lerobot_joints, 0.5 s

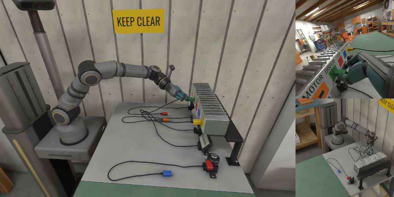R joints 7 33 38 80 89 -72 -8, 653 43 166, 87 -5 -48, -5 -100 1, 4, tips 11 28 104, 13 52 105, 6 38 53. Torso joints 454. Base. Camera 527 -606 536, -8 86 -50, 100 8 -2
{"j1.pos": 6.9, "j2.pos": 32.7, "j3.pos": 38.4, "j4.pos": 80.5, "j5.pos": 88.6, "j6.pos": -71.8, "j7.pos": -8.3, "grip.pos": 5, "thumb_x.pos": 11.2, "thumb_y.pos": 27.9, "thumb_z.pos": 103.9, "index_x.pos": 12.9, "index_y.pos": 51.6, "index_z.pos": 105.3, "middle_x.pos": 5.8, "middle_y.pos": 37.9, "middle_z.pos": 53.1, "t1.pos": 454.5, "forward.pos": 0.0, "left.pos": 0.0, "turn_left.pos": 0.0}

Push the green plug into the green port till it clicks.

{"j1.pos": 3.6, "j2.pos": 37.8, "j3.pos": 37.3, "j4.pos": 72.8, "j5.pos": 87.8, "j6.pos": -75.1, "j7.pos": -10.2, "grip.pos": 0, "thumb_x.pos": 17.2, "thumb_y.pos": 58.1, "thumb_z.pos": 89.0, "index_x.pos": 19.3, "index_y.pos": 21.1, "index_z.pos": 88.4, "middle_x.pos": 5.8, "middle_y.pos": 37.9, "middle_z.pos": 53.3, "t1.pos": 454.5, "forward.pos": -0.1, "left.pos": 0.0, "turn_left.pos": 0.0}
